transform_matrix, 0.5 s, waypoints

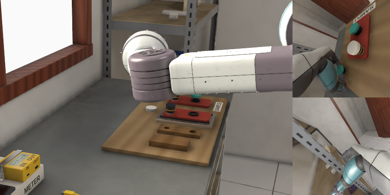R 467 -582 415, 65 -65 -39, -73 -67 -10, 119, tips 21 -14 152, 30 130 154, 6 130 155. L 585 -444 28, 31 -38 -87, 78 63 0, 17, tips 24 -31 133, 26 -84 135, 9 -54 87. Camera 485 1124 535, 9 -94 -32, -99 -11 4
right matrix: 0.202 -0.732 0.651 0.467 -0.349 -0.675 -0.650 -0.582 0.915 -0.096 -0.392 0.415; gripper: 0.119; thumb: 0.021 -0.014 0.152; index: 0.030 0.130 0.154; middle: 0.006 0.130 0.155
left matrix: -0.550 0.776 0.309 0.585 0.678 0.631 -0.377 -0.444 -0.488 0.002 -0.873 0.028; gripper: 0.017; thumb: 0.024 -0.031 0.133; index: 0.026 -0.084 0.135; middle: 0.009 -0.054 0.087

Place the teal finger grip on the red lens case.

right matrix: 0.202 -0.731 0.652 0.467 -0.349 -0.676 -0.649 -0.582 0.915 -0.096 -0.392 0.415
left matrix: -0.550 0.776 0.309 0.584 0.678 0.631 -0.377 -0.443 -0.488 0.002 -0.873 0.038; gripper: 0.002; thumb: 0.024 -0.037 0.131; index: 0.027 -0.077 0.133; middle: 0.009 -0.055 0.080
